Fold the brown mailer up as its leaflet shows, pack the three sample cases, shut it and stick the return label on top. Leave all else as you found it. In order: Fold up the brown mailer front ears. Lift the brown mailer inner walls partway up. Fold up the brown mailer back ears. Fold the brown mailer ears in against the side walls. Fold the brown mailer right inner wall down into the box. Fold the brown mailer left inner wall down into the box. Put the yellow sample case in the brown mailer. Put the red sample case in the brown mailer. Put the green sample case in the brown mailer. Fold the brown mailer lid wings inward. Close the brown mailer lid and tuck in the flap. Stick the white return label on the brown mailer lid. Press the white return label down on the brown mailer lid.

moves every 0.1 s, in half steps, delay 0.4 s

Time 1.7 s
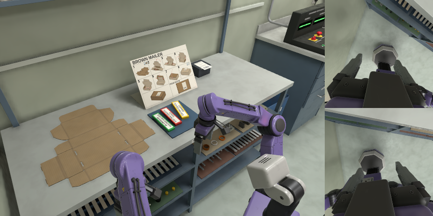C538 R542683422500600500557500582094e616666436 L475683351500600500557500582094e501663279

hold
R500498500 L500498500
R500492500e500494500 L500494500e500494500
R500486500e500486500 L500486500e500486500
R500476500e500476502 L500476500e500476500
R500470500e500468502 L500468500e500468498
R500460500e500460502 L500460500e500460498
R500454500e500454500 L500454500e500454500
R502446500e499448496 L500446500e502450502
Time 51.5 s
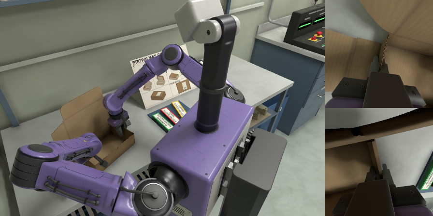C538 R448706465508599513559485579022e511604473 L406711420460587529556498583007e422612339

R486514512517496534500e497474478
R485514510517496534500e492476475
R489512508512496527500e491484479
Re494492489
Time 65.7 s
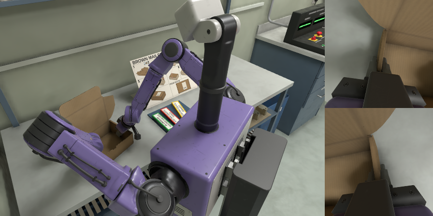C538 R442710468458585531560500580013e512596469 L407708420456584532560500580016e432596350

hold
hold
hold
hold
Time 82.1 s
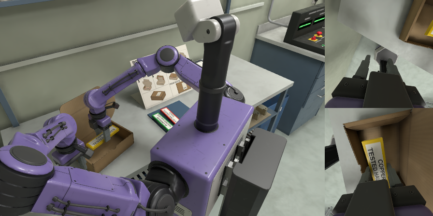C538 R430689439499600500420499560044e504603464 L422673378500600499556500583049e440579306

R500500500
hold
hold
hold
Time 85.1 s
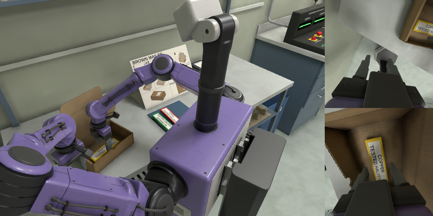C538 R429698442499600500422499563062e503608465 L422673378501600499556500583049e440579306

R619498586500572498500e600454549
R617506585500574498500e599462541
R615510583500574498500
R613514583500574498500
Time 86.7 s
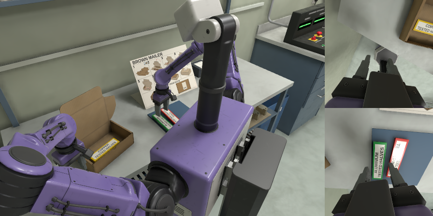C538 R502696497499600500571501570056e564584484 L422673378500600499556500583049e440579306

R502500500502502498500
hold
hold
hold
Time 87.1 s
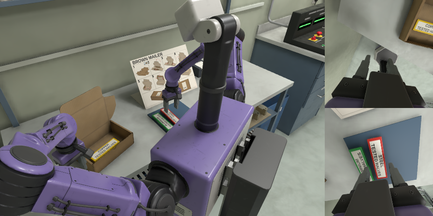C538 R510698503499600500584501554056e569585483 L422673378500600499556500583049e440579306

R500532502
R500562500
R500576500e466538529
R500566500
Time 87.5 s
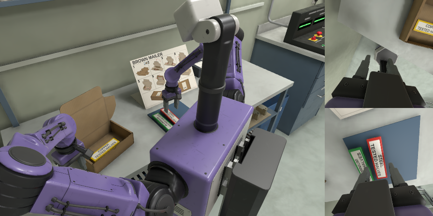C538 R511698503500600500585500553056e568584483 L422673378500600499556500583049e440579306

R500542500
R502520500500500502460
R498504498500500502460
R496498499500500500460
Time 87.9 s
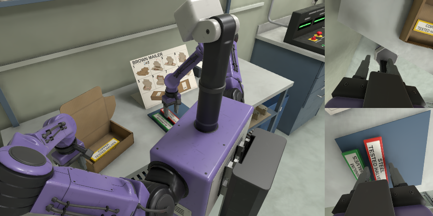C538 R510709503500600500585500553056e563590487 L422673378500600499556500583049e440579306

R496498499500500500490
R498498500500500500490
R500500498500500500490
hold
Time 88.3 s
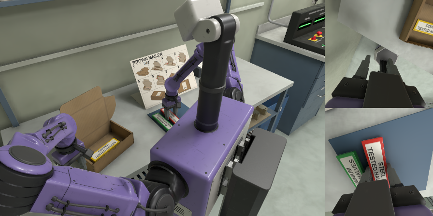C538 R510711503500600500585500553044e561591488 L422673378500600499556500583049e440579306

hold
R500498500
hold
hold
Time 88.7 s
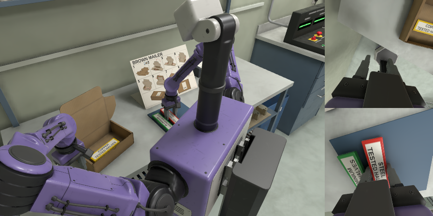C538 R510711503500600500585500553044e561591488 L422673378500600499556500583049e440579306

hold
R500468500
R497438496500498500500
R481422482500486500500e529466476
R463428463500472500500e513474480
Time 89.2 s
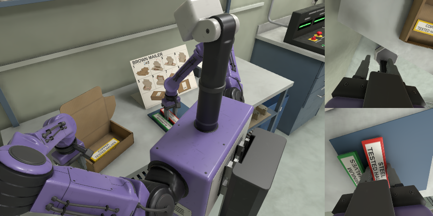C538 R510711503500600500585500553044e561591488 L422673378500600499556500583049e440579306

R440444446500454500500e488484489
R422460436500444500500e465492495
R415470429500438500500e449498499
R411474428500436500500e443502500
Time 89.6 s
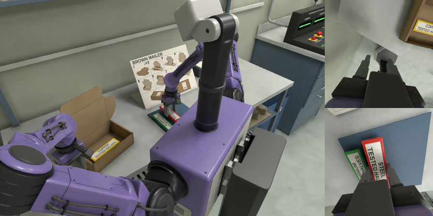C538 R509703502499600500583501555044e564587485 L422673378500600499556500583049e440579306

R411474428500436500500e439504498
R411476430500436500500e437508497
R409478430498436502500
R409480428498436502500
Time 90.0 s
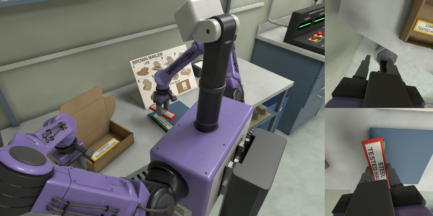C538 R495694490500600500558500582044e557584484 L422673378500600499556500583049e440579306

R407482428498436502500
R405484428500436502500
R403486427500436502500e419524481
R403490427500436502500e418530479
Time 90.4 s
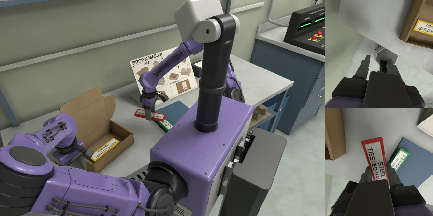C538 R481691479500600500526499596044e548585483 L422673378500600499556500583049e440579306

R401494427500436500500e416534473
R399498427500436502500e415538467
R399500427500436502500e414544462
R397504428500436502500
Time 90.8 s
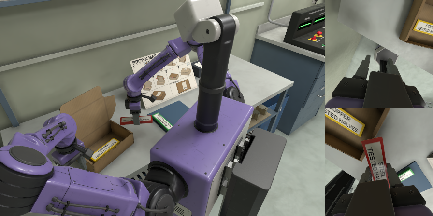C538 R462688465500600500482500598044e530589479 L422673378500600499556500583049e440579306

R397508428500436502500
R404510433500440502500
R433508453498458502500
hold
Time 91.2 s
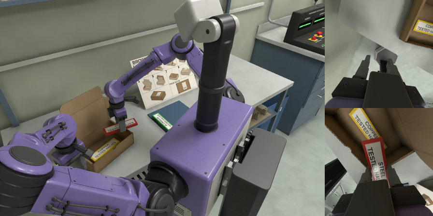C538 R446687453500600500449500586044e518595474 L422673378500600499556500583049e440579306

hold
R500498502
R500498502
hold
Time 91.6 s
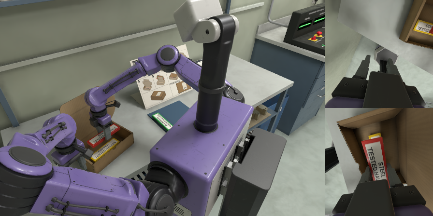C538 R429689441500600500421501561044e504604465 L422673378500600499556500583049e440579306

R498504500
R502530502
R505560505e491532505
R505578505e486544504
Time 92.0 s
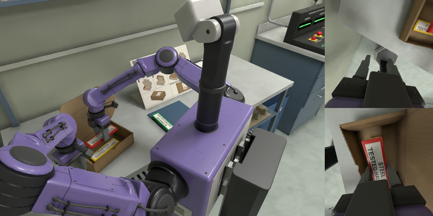C538 R429689441499600499420500561044e504604465 L422673378500600499556500583049e440579306

R503580504e486546502
R500568502
R500552500
R500528500
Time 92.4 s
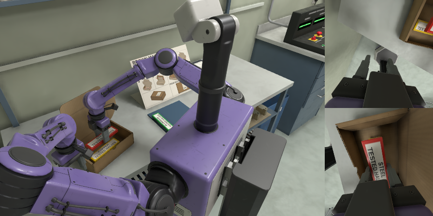C538 R429696441500600500420500561044e503609465 L422673378500600499556500583049e440579306

R502512500502500500518
hold
R500500500
hold
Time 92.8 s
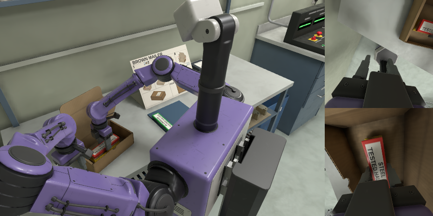C538 R429708442500600499421500561044e501615465 L422673378500600499556500583049e440579306

R500500500
hold
hold
R500446500
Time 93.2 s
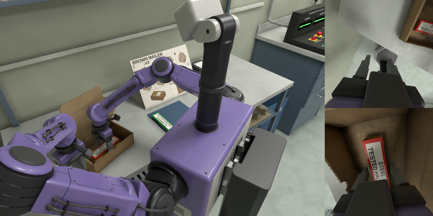C538 R429708442500600500421500561062e500615464 L422673378500600499556500583049e440579306

R504400501500502500500
R522384515500518502500e542424524
R549408532500536500500
R567440549498552500500
R579466560498562498500
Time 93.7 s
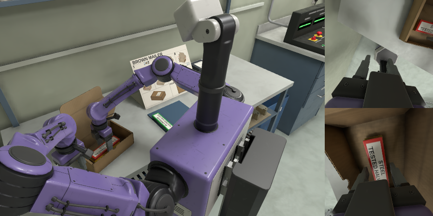C538 R429701442500600500421500561062e502610465 L422673378500600499556500583049e440579306

R586484565498568498500
R588494565500570498500e573456534
R588500565500570498500e573464532
R590504564500568498500e573468528
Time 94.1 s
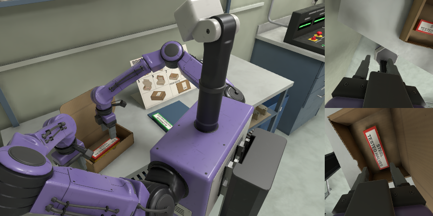C538 R437688447499600500436499577062e509600469 L422673378500600499556500583049e440579306

R590508566500568498500e572470524
R588512568500570498500
R588518567498570498500
R588520567498570498500
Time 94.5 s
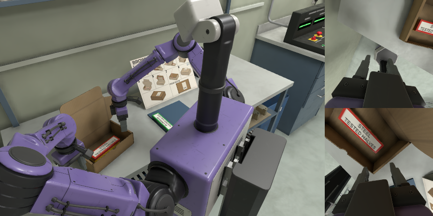C538 R453687459499600500473499596062e523592476 L422673378501600499556500583049e440579306

R590522564500568498500
R590524564500568500500e562486512
R590526564500568500500e560490510
R590526566500568500500e558494508
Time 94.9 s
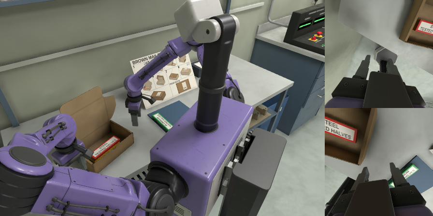C538 R470690472499600500521501598062e538586480 L422673378500600499556500583049e440579306

R590524568500568498500e555492504
R585522563500564498500e551494503
R560514542500544498500
R531508522
